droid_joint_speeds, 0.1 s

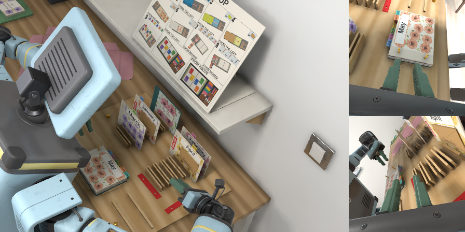R joints 121 65 -111 93 -4 63 -70, 490 -230 97, -7 98 -21, 78 -7 -62, 24. L joints 101 69 -76 142 99 -48 156, 342 119 91, 1 -73 -68, -100 -1 0, 24. Torso joints 338. Base. Camera -156 -919 1380, 45 53 -72, 82 -56 10

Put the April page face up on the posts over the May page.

[-0.43, -0.55, 0.42, -1.19, 0.05, 0.54, -1.08, 0.78, 0.00, 0.00, 0.00, 0.00, -0.01, 0.00, 0.01, 0.78, 0.002, 0.000, 0.000, 0.00]
